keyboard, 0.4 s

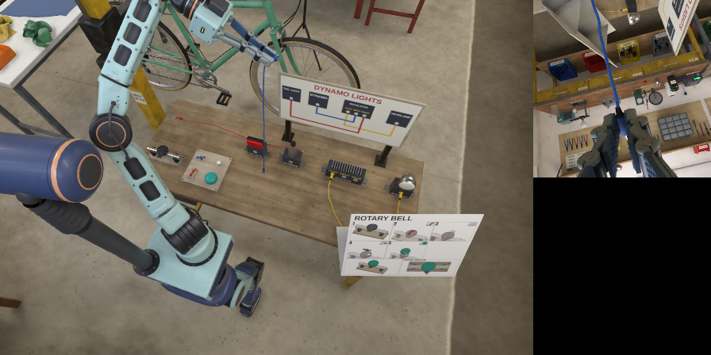R -22 521 620, 82 50 -28, 32 0 95, 10. Base. Camera 2066, -4 88 47, 100 4 0

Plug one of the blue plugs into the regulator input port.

> x10
